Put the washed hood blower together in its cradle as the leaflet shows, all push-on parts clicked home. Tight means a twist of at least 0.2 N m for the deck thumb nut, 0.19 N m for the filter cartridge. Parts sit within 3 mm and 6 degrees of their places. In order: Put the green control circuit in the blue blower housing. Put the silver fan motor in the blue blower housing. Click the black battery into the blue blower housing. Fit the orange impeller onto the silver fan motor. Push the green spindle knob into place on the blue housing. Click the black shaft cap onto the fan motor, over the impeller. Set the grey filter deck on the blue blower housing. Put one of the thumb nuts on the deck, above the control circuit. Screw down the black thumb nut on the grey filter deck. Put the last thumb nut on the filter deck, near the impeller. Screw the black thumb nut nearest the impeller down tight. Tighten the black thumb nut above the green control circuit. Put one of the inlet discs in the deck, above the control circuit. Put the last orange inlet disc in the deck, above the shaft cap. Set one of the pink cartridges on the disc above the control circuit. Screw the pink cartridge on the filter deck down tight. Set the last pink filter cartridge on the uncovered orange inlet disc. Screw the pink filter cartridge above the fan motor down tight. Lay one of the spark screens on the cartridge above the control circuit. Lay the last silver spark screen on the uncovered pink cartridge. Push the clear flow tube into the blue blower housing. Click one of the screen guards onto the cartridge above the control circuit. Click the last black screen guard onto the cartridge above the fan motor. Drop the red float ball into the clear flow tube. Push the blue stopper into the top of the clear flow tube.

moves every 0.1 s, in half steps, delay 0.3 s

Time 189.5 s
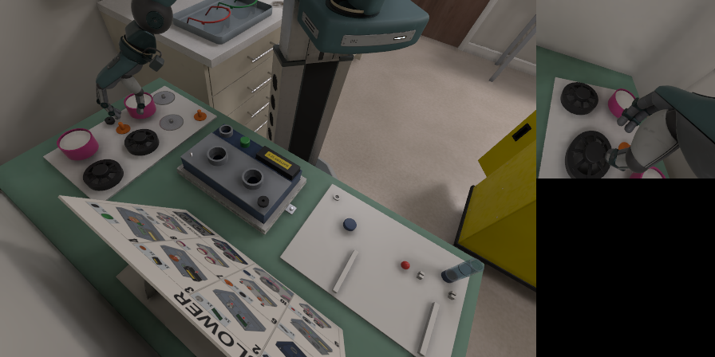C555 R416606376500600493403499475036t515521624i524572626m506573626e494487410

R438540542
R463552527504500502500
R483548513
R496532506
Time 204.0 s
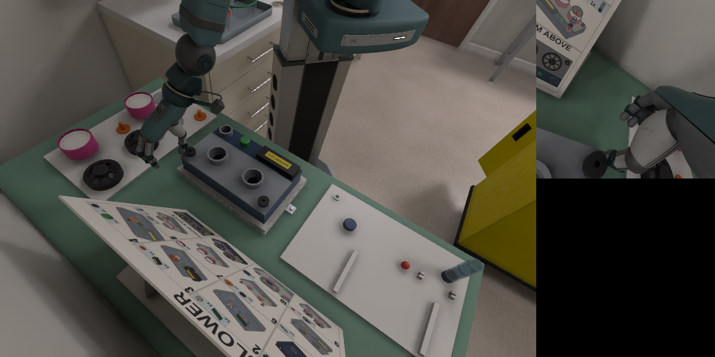C555 R451616348500600500419500441050t514519624i524584626m506584625e505485392

R519502483t505491500
R509500476500496500500t509494501
R499500476500496500500t511498501
R491500476t511502501
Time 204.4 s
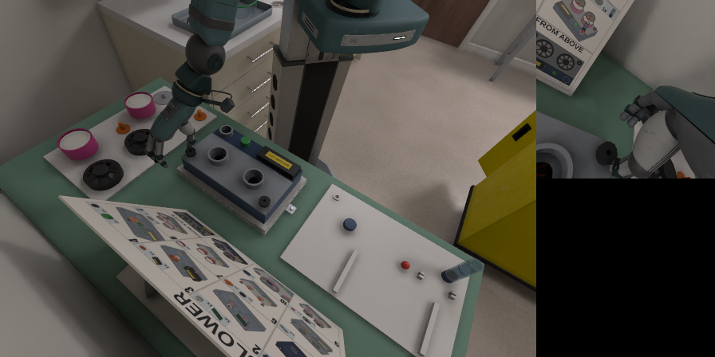C555 R456616348500600500421500439058t505511623i524584626m506584625e506484392

R481500481t509507501
R472498487t505509501
R472498499500504500500t500511500
R474500511500506500500t497512500
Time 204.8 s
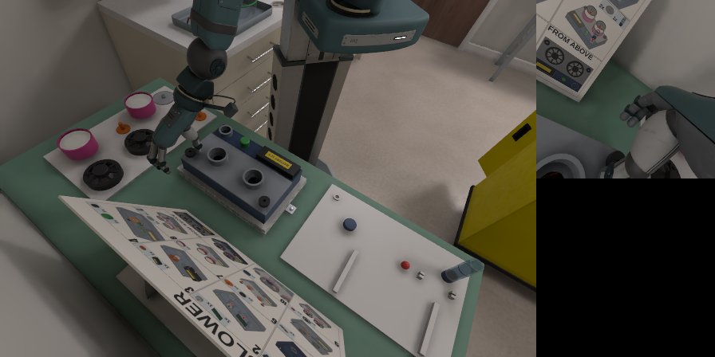C555 R456616343500600500423500436069t517500624i524584626m506584625e507486389

R479500519t494510500
R485500523500504502500t490507500
R497502526t486501501
R509502522500502500500t486496500
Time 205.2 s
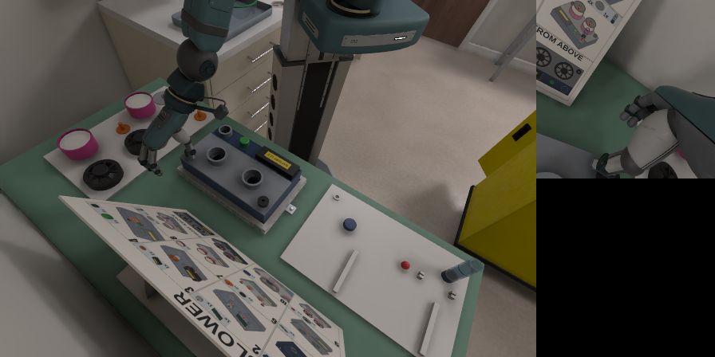C555 R452616343500600500421500439059t531510624i524584626m506584625e505486391

R521502515t486493500
R528502507500498500500t489489500
R528502499502494500500t495487500
R524502491502494500500t500488500
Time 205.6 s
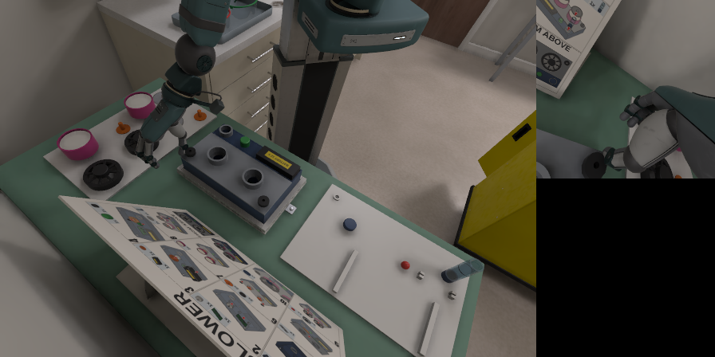C555 R450616348500600500419500441049t518521624i524584626m506584625e505485392

R519502485500496500500t504491501
R513500480500496500500t507495501
R521500483500494500500t509499501
R526500489t511503501
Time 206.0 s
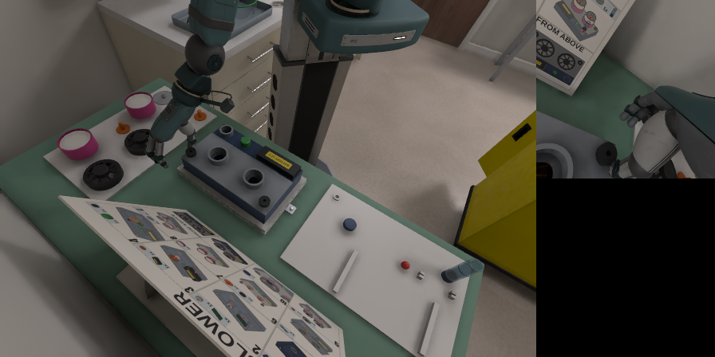C555 R456616347500600500421500438062t505507623i524584626m506584625e507484391

R518500495500498500500t507505501
R508500498t503505500
R502500500500500500500t500504500
hold
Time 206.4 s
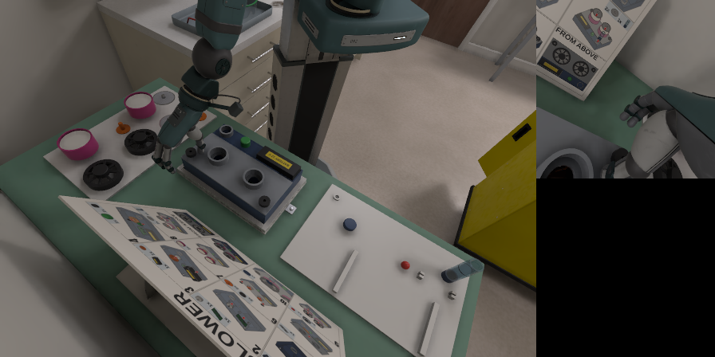C555 R460616344500600500423500436065t513504624i524584626m506584625e508484390

hold
R494500502
R490500502500502500500
R490500502
R490500502500502500500
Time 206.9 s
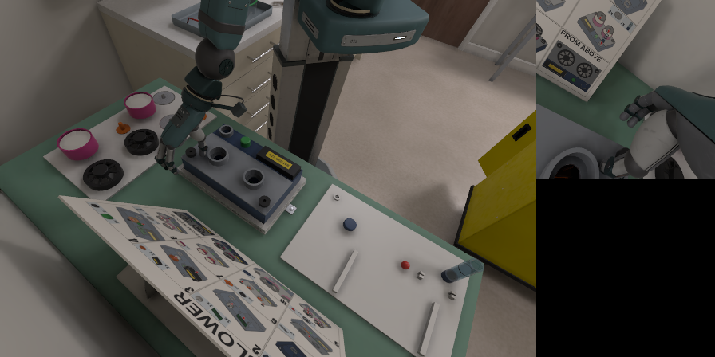C555 R461616344500600500424500435060t515509624i524584626m506584625e509484390

R490500502
R488500498
R488500494
R490500492t498504500
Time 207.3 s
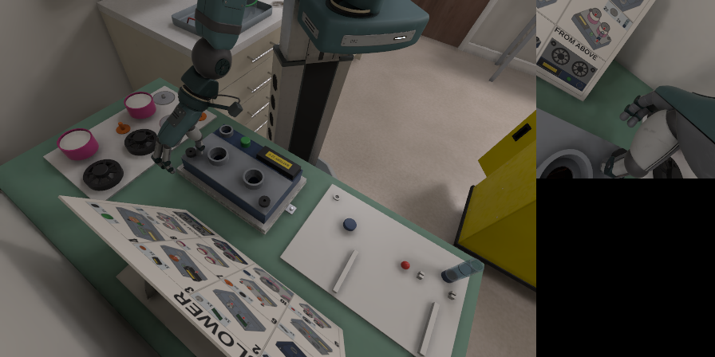C555 R459616345500600500423500436060t516509624i524584626m506584625e508484390

R490500490t497505500
R488500490t497507500
R486500491t497508500
R486498493t496510500
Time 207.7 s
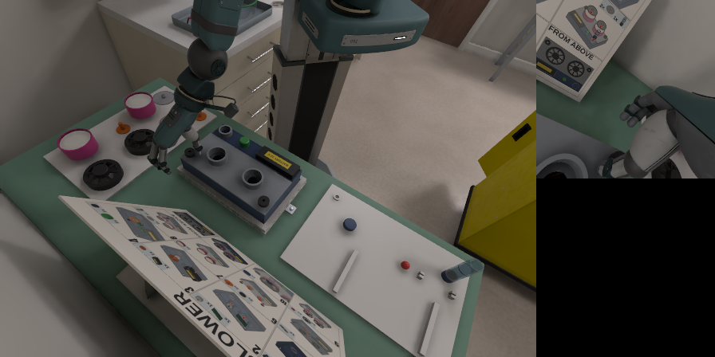C555 R457616344500600500423500437065t517504624i524584626m506584625e507485390

R484498495498502500500t494511500
R484500497t491511500
R486500501500500502500t489510500
R488500504t486508500
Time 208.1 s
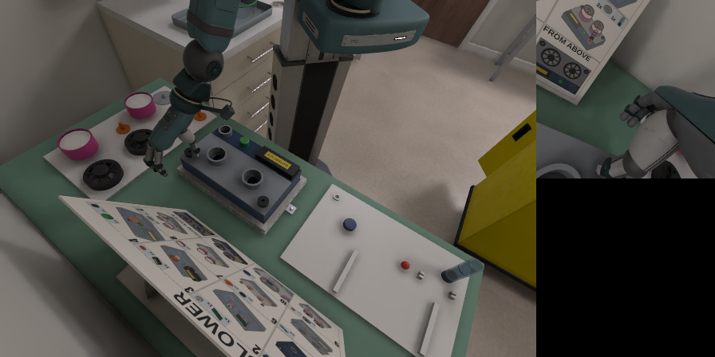C555 R455616342500600500422500437064t521505624i524584626m506584625e506486389

R490502506500500500500t483505499
R494502506t487498499
R498500506500500500500t493495499
R498500506t502493500
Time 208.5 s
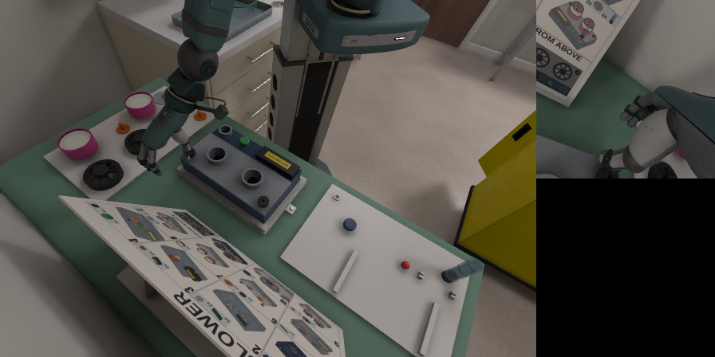C555 R451616343500600500421500439051t516518625i524584626m506584625e505487390

R498500510500502500500t507494501
R498500512t509493501
R502502512500502500500t508492501
R506502512t507491500
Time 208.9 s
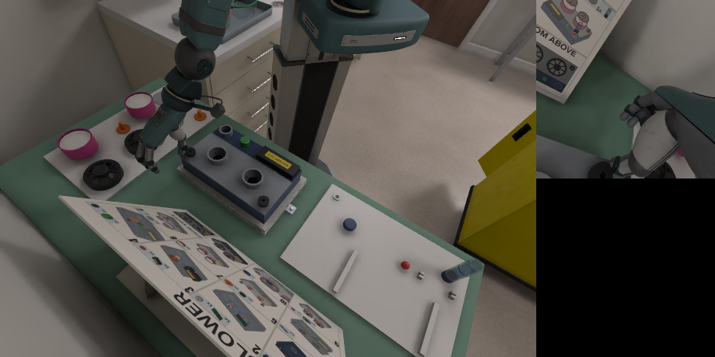C555 R450616344500600500421500439054t508515624i524584626m506584625e505486391

R509502514t506489500
R509502514t505489500
R512502512t506487500
R516502509t506487500
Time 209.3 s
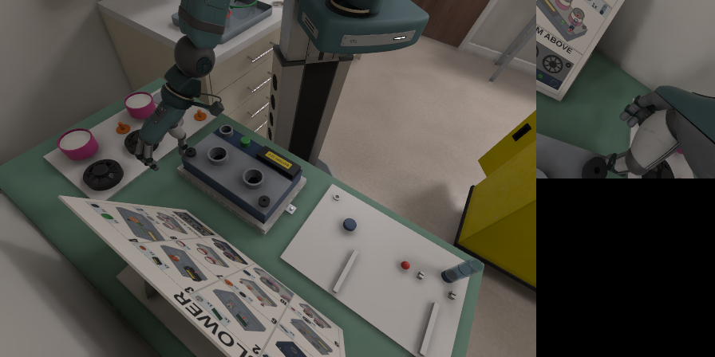C555 R450616346500600500420500440054t514515624i524584626m506584625e505486392

R516502507t507488500
R516500505t509491499
R512500500
R510500496500500500500t507500500
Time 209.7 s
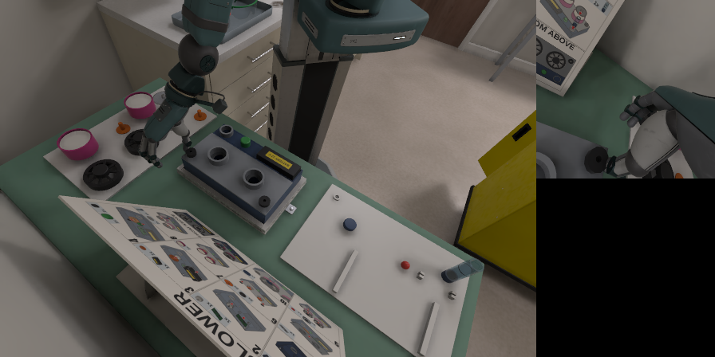C555 R452616348500600500420500440062t512508624i524584626m506584625e505485392

R508500496500498500500t505504500
R508498494t503506501
R506498494t501507501
R504500492500498500500t499508501
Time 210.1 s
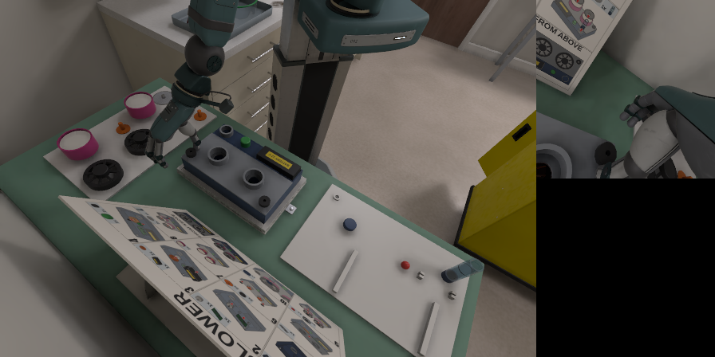C555 R455617348500600500421500439069t519500624i524584626m506584625e506484392

R502500490t498508500
R502500488500498500500t497509500
R503500486500498500500t497509500
R499500486
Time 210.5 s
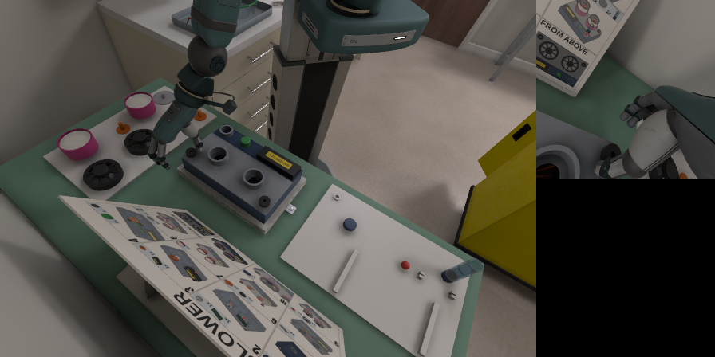C555 R457616347500600500421500438066t520504624i524584626m506584625e507484391

R494500488t499510500
R490498488t498511500
R491498486500498502500t498513500
R486500489t497514500
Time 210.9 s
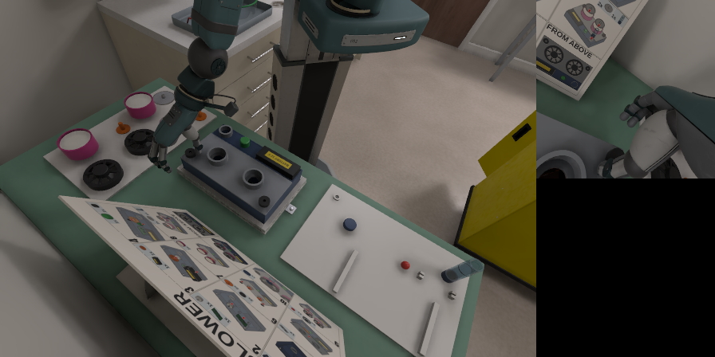C555 R457616345500600500422500437065t517504624i524584626m506584625e507485390

R484500493500500500500t496513499
R484498495t494513499
R484498495t491513499
R484500499500502502500t489512499
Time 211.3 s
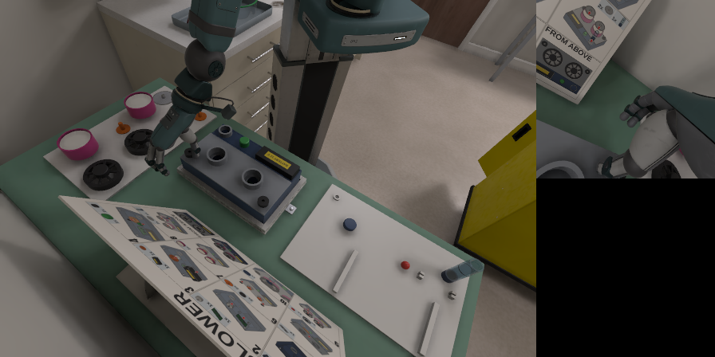C555 R456617343500600500423500437063t520506625i524584626m506584625e507486389

R484500503t487512499
R486500505500500500500t484508499
R502500498t482507499
Rt481506499
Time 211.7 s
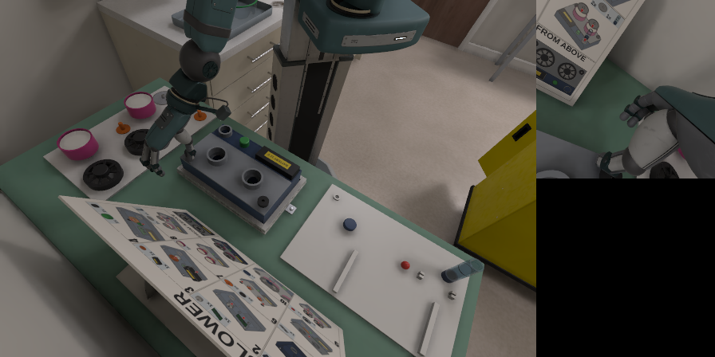C555 R453616342500600500422500438057t524512624i524584626m506584625e506486390

Rt479504499
Rt477503498
Rt475502498
Rt473502497
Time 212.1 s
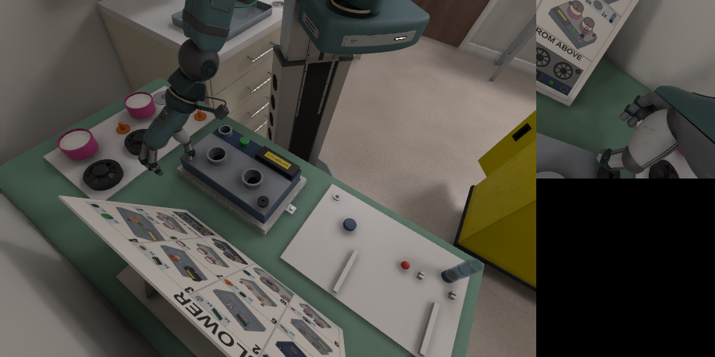C555 R453616343501600499421500439055t525514624i524584626m506584625e506486390

R500500490502494502500t472501497
R503500472504488502500t471501497
R503500466504488502500t471501497
R501500476t475503496
R500498488500494502500t478507496
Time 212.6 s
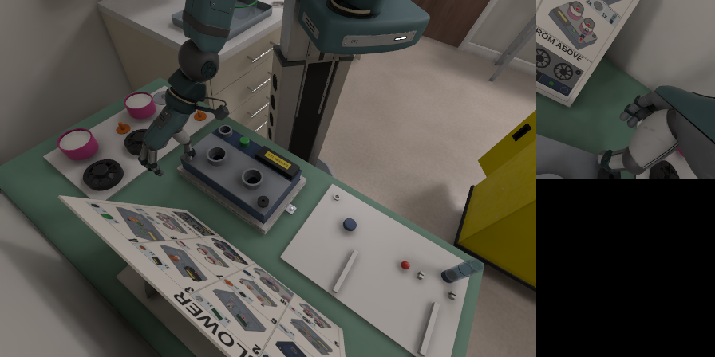C555 R453616341500600500421500438058t521511624i524584626m506584625e506487389

Rt486505497
Rt512498502
R506500494t518496504
R504500496t519496503
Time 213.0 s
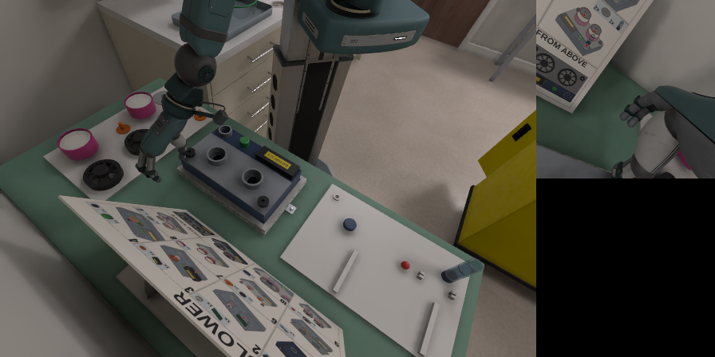C555 R452616338500600500424500435056t495513621i523584626m506584625e506488388

R502500496
R504500494
Rt502500500
R500500500
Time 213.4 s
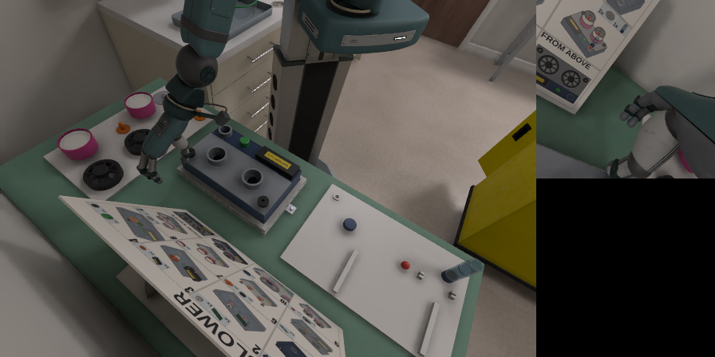C555 R453616337499600501425500434059t510510624i524584626m506584625e507488387

hold
hold
R516500511t500507500i500494500m500493500
R529500521t500512500i500489500m500488500
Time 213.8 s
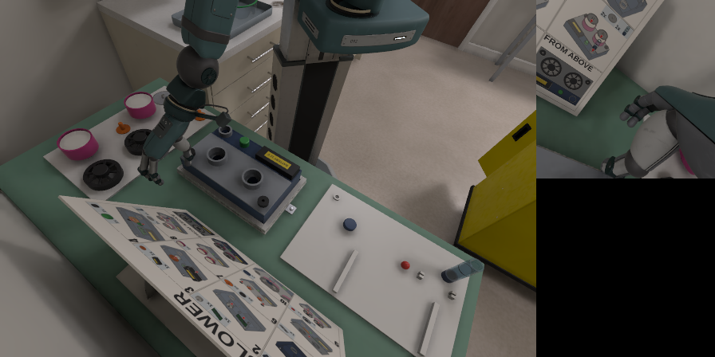C555 R454616337500600500425500434060t515509624i524584626m506584625e507488387

R535498535500502500500t500512500i500489500m500488500
R532500545t500501500i500499500m500499500
R522500541504496504500t501505499i500497499m500498499
R511500530508488508500t500499500m500499500
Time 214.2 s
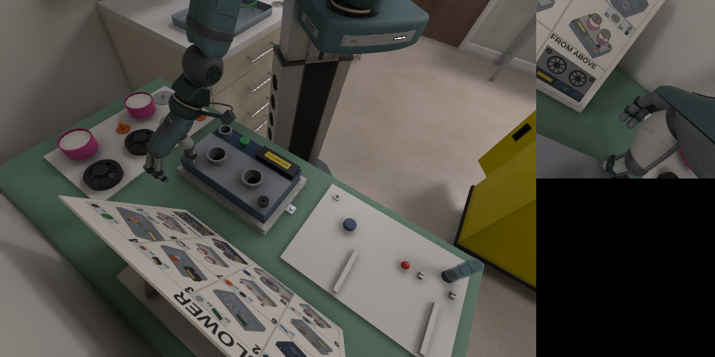C555 R457616339500600500425500434050t515514624i524579626m506579625e508486388

R503500518510484510500t500506499i500494499m500495499
R500500512510482510500t500509499i500494500m500494499
R500500510510482510500t500502500i500501500m501500500
R502500510510482508500t500505500i500499500m500498500
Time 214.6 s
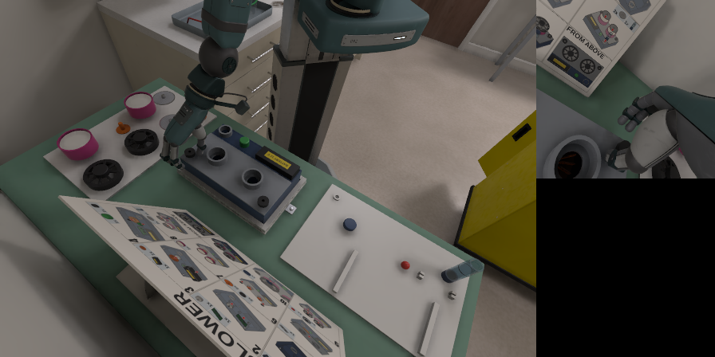C555 R462616347496600503427499432038t515521624i524573625m506573625e509483390

R500500508510484508500t500497501i500501500m500502501
R500500506510484508500
R500500506508486508500
R502500504504490506500
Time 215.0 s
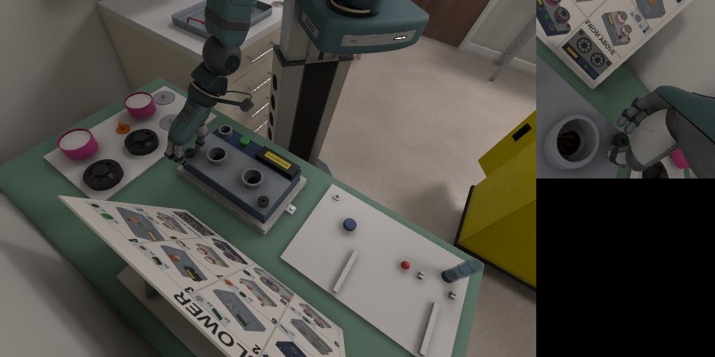C555 R462616350488599509437499423031t515525624i524571625m506570625e509482391

R502500502502496504500
hold
hold
hold
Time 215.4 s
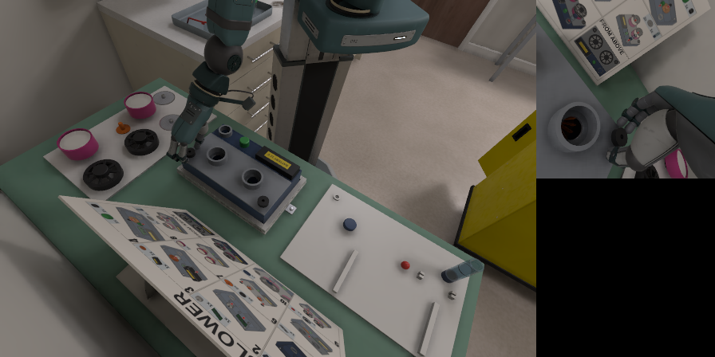C555 R462616351481597513445500417032t515523625i524570625m506571625e509482391

hold
R498500502
hold
R498500502
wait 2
Rt500502500m500499500
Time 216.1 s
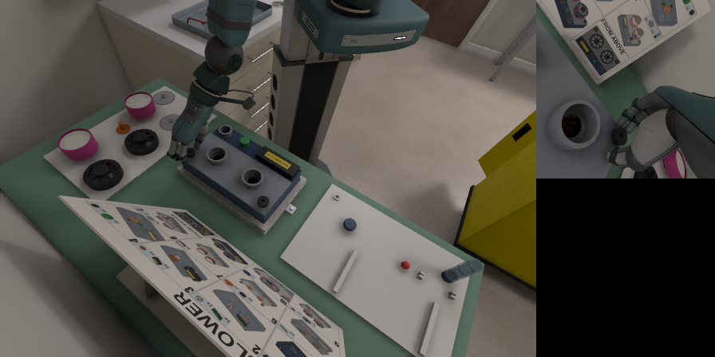C555 R461616351480597513445500416033t515523625i524570625m506571625e509482391

Rt500506500i500496500m500495500
hold
Rt500505500i500501500m500495500
Rt500505500m500495500
Rt500504500i500502500m500495500
Rt500504500m500495500
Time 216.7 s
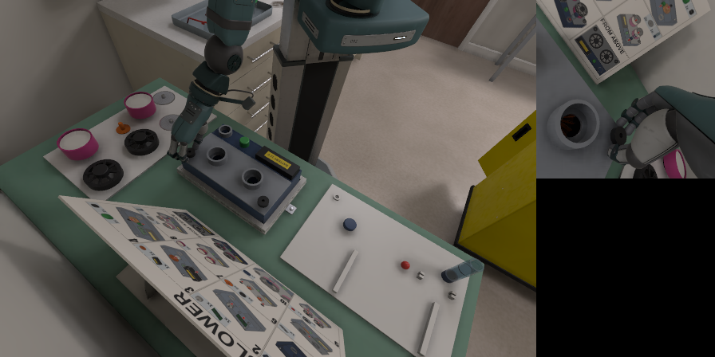C555 R461616351480597513445500416024t515528625i524569625m506566625e509482391

Rt500506498i500497500m500497499
Rt501517494i499492498m500492496
Rt503527488i499486496m500487493
Rt504529487i498485496m499486493
Rt504529487m499484493
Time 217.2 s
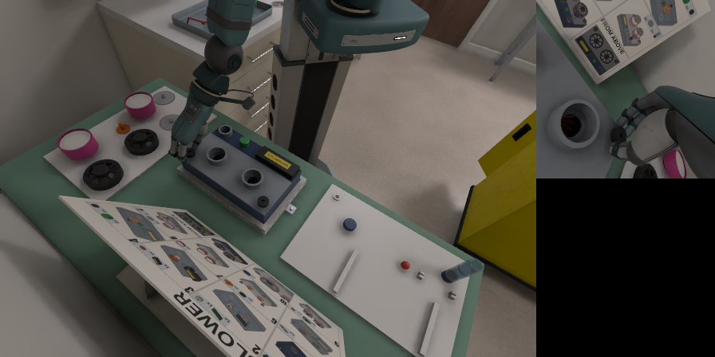C555 R461616352480597513445500416020t515532624i524570625m506563626e509482391

Rt505530486m499484492
hold
hold
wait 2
R500500498498506496500
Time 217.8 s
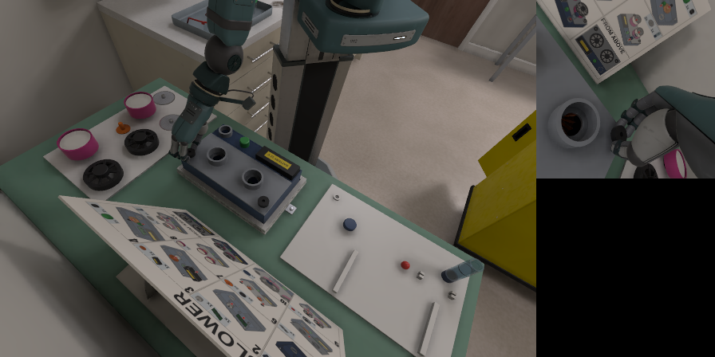C555 R461616352480597513445500416016t514534623i523566624m506563625e509482391

R498498496492516490500
R496498496489524486500
R496498498487528483500
R496498500487528485500
R496498500486528487500t509531486m499485493
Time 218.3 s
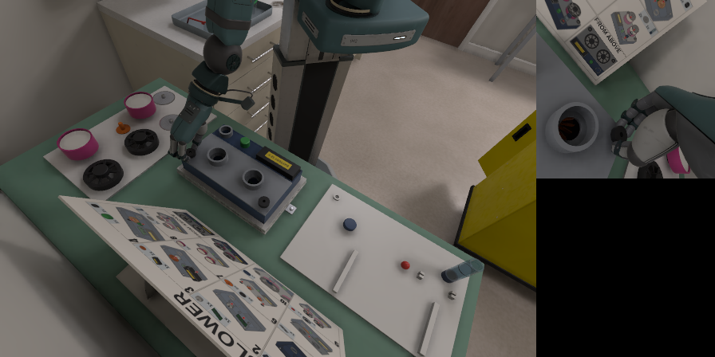C555 R461616351488599510437500422016t513533623i523565624m506562624e509482391

R496498500486528487500
R496498500484528489500
R494498502484528489500t512530486
R494498502484528489500
